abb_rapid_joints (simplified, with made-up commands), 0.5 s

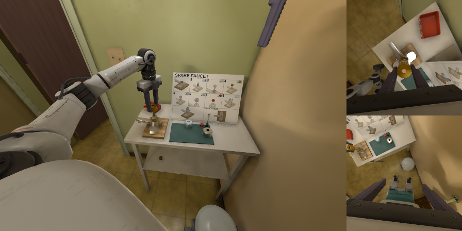R joints 151 -3 -111 47 151 -115 54, 372 3 506, 0 0 -100, 0 -100 0, 128. L joints 79 62 -61 73 -101 107 104, 499 483 160, 0 0 -100, 100 9 0, 47. Torso joints 394. Base. Head 38 37. Camera 138 54 514, 63 49 -60, 62 -79 0
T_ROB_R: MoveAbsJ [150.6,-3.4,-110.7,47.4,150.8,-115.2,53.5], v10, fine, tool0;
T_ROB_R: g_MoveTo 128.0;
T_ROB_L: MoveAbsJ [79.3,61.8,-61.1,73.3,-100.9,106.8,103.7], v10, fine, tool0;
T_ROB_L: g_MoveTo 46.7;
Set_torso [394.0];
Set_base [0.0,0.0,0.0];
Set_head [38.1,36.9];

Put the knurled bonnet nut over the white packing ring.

T_ROB_L: MoveAbsJ [78.3,61.9,-61.3,73.6,-101.0,105.7,103.8], v20, fine, tool0;
T_ROB_L: g_MoveTo 34.6;
Set_base [0.1,0.2,0.0];
Set_head [38.1,36.8];
